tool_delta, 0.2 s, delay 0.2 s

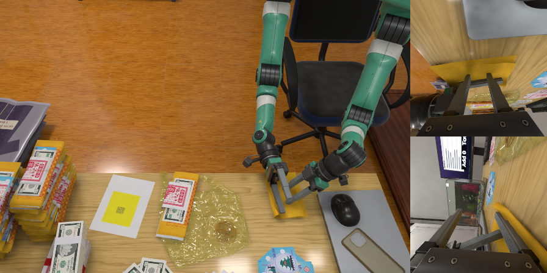R 262 942 544, 16 4 -99, -1 100 4, 79. L 288 983 597, -56 83 -4, 7 0 -100, 38. Base. Camera 998, 2 76 65, 100 -2 0

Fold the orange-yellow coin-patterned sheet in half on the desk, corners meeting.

R494499487500509474501 L502499505500500500500 B500500500
